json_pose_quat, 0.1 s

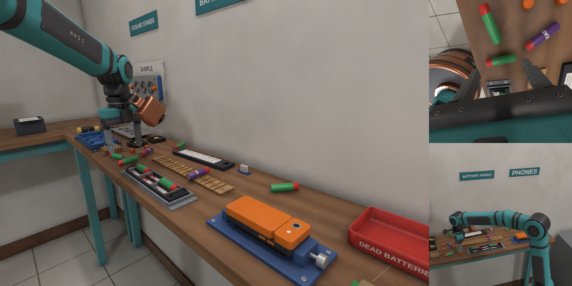R 461 509 61, 0 0 -100, 96 29 0, 80. Camera 343 -256 271, 48 83 -28, 86 -51 -4
{"arm": {"position": [0.461, 0.509, 0.061], "rotation": [0.000, 0.594, 0.804, -0.001], "gripper": 0.080}}

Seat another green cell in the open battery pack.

{"arm": {"position": [0.462, 0.509, 0.033], "rotation": [0.000, 0.598, 0.801, -0.002]}}
